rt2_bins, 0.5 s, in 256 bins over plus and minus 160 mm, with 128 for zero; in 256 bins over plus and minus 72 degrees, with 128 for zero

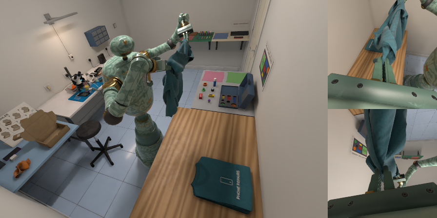R 424 -168 1495, 29 81 -50, -95 16 -29, 8. L 426 237 1492, 29 -81 -52, -94 -15 -29, 4. Base. Camera 722 -871 1884, -35 66 -67, 93 35 -14

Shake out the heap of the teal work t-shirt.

0 128 129 124 128 128 128 243 128 127 124 128 128 128 246 128 128 128
